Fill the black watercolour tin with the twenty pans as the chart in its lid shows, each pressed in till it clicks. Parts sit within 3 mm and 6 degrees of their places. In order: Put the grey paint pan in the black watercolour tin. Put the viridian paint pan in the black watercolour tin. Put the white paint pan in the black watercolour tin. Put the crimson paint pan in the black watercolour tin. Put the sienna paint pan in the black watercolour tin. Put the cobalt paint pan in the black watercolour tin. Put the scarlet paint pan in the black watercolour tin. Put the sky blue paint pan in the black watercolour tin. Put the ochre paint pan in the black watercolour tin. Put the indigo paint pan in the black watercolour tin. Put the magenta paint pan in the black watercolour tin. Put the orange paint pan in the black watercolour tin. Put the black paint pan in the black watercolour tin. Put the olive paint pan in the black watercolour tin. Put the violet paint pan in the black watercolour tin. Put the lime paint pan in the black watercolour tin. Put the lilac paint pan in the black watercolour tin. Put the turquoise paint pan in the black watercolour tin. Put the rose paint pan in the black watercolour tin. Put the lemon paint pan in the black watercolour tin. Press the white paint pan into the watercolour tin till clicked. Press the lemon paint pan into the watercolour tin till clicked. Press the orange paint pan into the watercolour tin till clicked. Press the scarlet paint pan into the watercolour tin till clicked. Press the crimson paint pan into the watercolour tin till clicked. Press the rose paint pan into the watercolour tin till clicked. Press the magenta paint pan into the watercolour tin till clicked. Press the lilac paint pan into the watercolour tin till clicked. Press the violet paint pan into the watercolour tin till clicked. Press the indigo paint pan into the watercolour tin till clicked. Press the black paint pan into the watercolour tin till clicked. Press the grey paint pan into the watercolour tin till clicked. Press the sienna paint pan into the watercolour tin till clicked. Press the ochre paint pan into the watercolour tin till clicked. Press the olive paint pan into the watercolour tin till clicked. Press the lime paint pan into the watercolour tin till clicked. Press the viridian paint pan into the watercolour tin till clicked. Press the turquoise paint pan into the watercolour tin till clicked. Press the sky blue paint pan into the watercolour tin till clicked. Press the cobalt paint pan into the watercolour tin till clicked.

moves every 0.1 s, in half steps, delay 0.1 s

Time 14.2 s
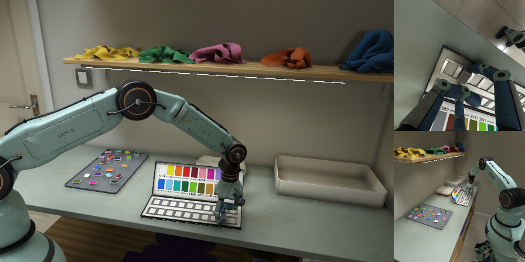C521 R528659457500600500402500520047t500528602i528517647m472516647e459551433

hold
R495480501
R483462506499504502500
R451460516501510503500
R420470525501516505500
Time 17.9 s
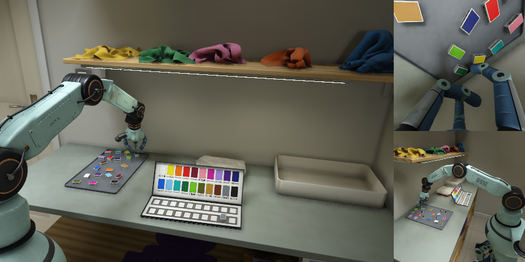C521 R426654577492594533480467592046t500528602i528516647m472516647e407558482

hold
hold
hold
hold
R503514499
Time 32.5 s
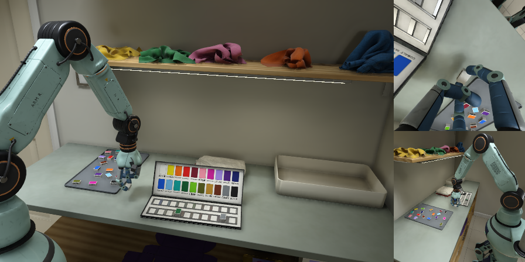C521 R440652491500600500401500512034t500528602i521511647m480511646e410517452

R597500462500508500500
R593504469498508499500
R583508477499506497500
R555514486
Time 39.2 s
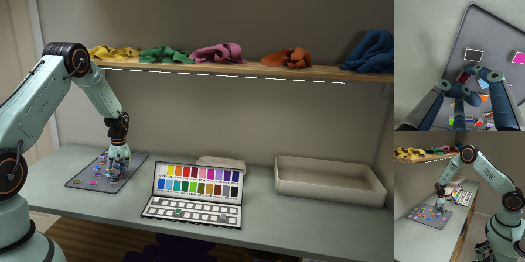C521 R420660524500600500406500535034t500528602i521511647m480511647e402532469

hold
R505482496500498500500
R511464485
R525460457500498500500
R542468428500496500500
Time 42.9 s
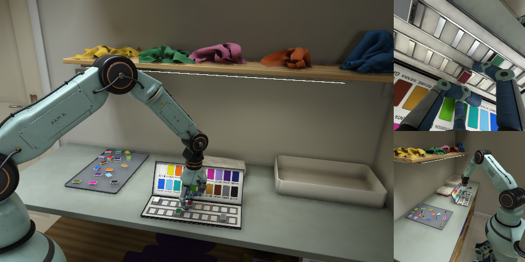C521 R498659476500600501401500516052t500528602i533518646m469518646e444537444

Rm508495502
Rm504497501
Rm501500500
Rm498501499
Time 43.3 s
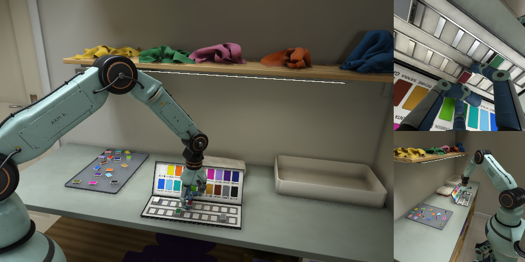C521 R498659476500600501401500516045t500528602i528516647m474515647e444537444

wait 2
R495482501
R485464503
R454460503
R421468505
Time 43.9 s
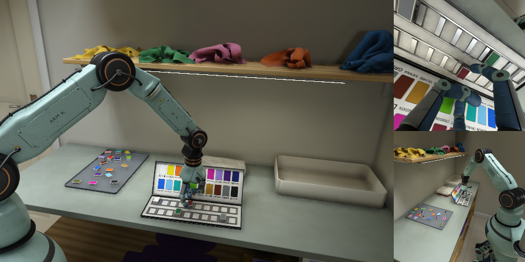C521 R497655477500600501401500516046t500528602i528516647m472516647e441534444

R403480508
R400492509
R398498512
R398500516
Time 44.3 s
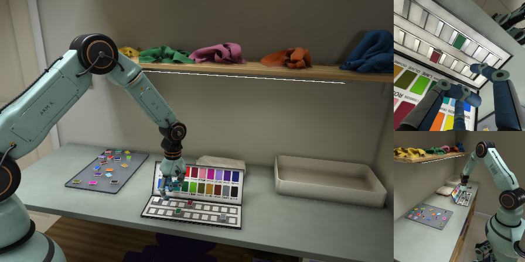C521 R477651478501600501401501516046t500528602i528516647m472516647e430523444

R401500523499506502500
R405500532499512502500
R407500543499518502500
R411500552499522502500
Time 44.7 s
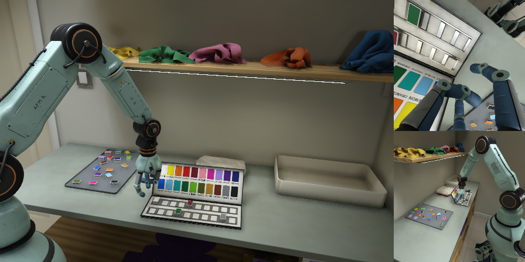C521 R455651483501600501402500521046t500528602i528516647m472516647e419518447

R419500559499522502500
R422500566500524500500
R429500574500524500500
R433500579501524503500
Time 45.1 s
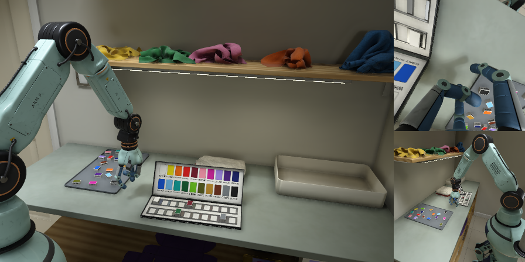C521 R437651496501600500407501537046t500528602i528516647m472516647e409518453

R438500582501524503500
R439502585500524500500
R440500583500524500500
R439500585502524501500
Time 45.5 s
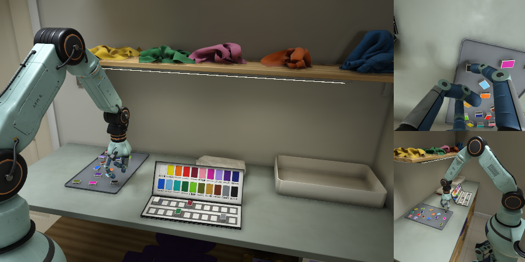C521 R422651514500600499416501554046t500528602i528516647m472516647e402523461

R442500584502524501500
R439502585502524501500
R440502583502522501500
R441502581500522500500
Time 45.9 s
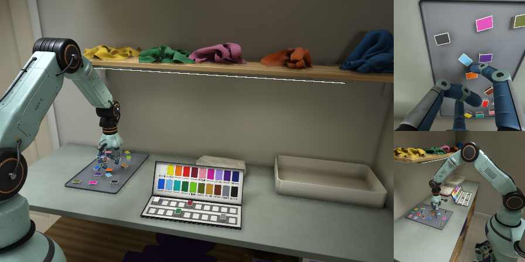C521 R409651533500600499427500568046t500528602i528516647m472516647e395530470

R445502579500522500500
R450506570502520501500
R464512549502512501500
R480514530
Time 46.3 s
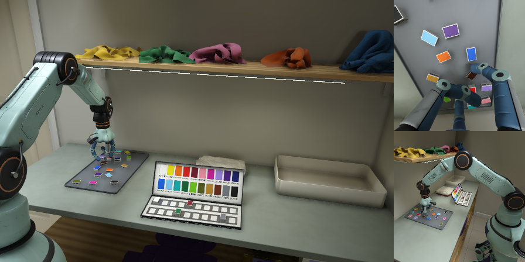C521 R396651550500600499439501579046t500528602i528516647m472516647e389541478

R493510512
R498504503
hold
hold
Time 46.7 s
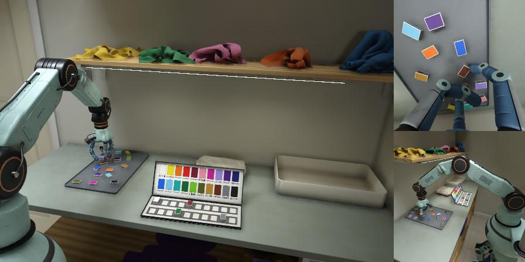C521 R393653554500600499441500580046t500528602i528516647m472516647e388545480

R500512500
R500526500503500499500
R500530500
R500524500
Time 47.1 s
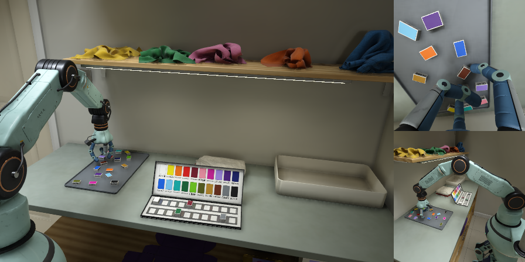C521 R393656554500600500441500580046t500528602i528516647m472516647e388546481

R500512500
R500504500
hold
hold
Ri491496500m508496500
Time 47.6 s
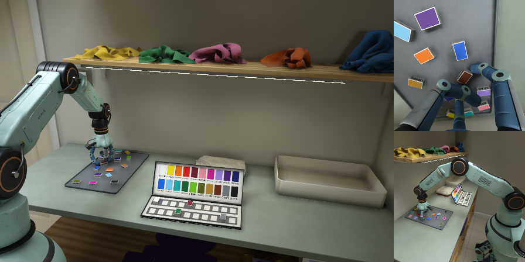C521 R393660554500600501440499580046t500528602i528516647m472516647e388548482

hold
hold
Ri497498499
Ri496497498m504498499
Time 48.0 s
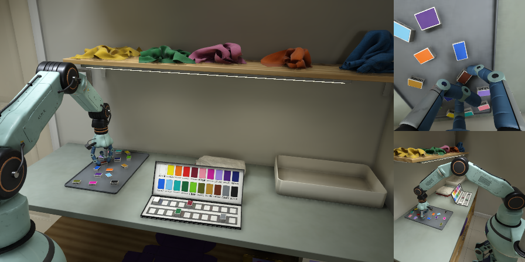C521 R393660554500600501440499580036t500528602i522513648m478512647e388548482

Ri495497497m506497498
Ri493497497m508497498
Ri492498497m509497497
Ri491500498m510498497
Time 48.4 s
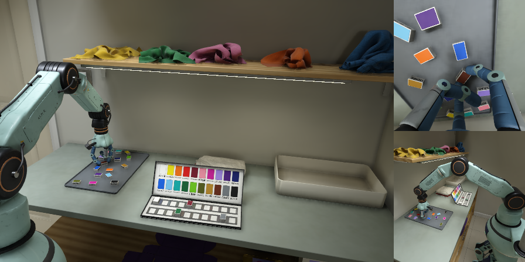C521 R393660554500600501440499580034t500528602i521510646m479511647e388548482

Ri490501498m511499496
hold
hold
R504482498
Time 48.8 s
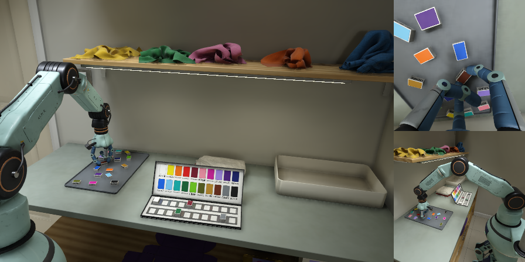C521 R393660554500600501440499580034t500528602i521512647m480510647e388548482

R512464488500498500500
R530460464500490500500
R550468439498484499500
R563478424498480499500
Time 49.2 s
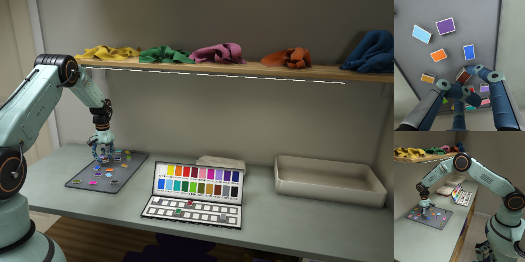C521 R398653548500600501436499577034t500528602i521512647m480510647e390542478

R567492421500478500500
R567498421499478502500
R565500420497480501500
R565500420498480499500
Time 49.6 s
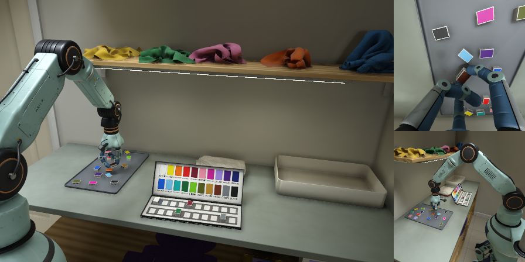C521 R413651531500600501425499566034t500528602i521512647m480510647e397530470

R567498421500480500500
R567498421500478500500
R567500421498478499500
R567500421498480499500
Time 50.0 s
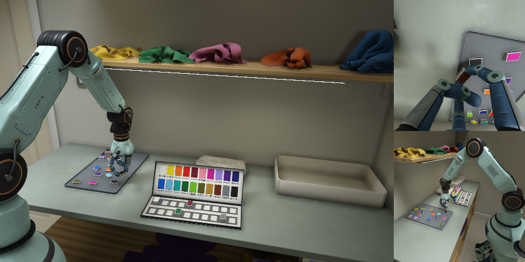C521 R428651513500600501415499553034t500528602i521512647m480510647e404524461

R566500423500480500500
R569500422500480500500
R571500423498478499500
R574500430498478499500
